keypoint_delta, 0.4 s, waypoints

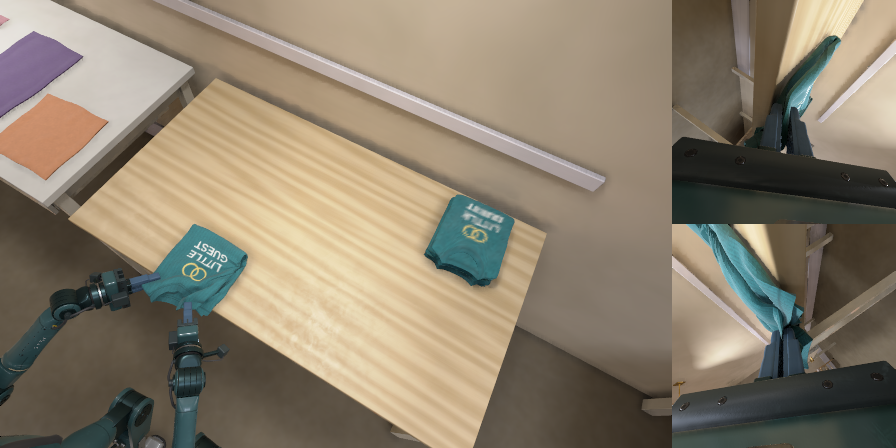R -367 1021 272, -27 32 91, -19 91 -37, 3. L -470 1020 351, 82 36 45, 19 -91 38, 8. Base. Camera 1844, 3 89 46, 100 -3 0

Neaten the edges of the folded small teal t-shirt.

R495505504502491504498511496 L500500500500500500500500500 B500500500
